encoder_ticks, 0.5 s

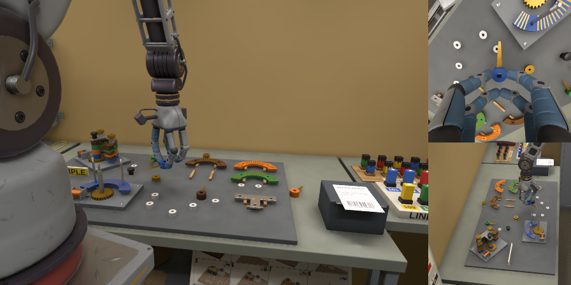R joints -10 36 118 0 26 -55, 708 82 104, -1 0 -100, 42 91 -1, 21, tips 18 -19 146, 18 18 147, -18 6 142, -18 -6 142. Torso joints 498. Base. Camera 84 -312 388, 87 38 -31, 40 -92 1
1935,2461,3390,2044,2344,1426,21,18,-19,146,18,18,147,-18,6,142,-18,-6,142,498,0,0,2048

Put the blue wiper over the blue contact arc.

1881,2402,3436,2053,2362,1958,6,18,-7,142,18,0,140,-18,2,140,-18,-2,140,498,0,0,2048
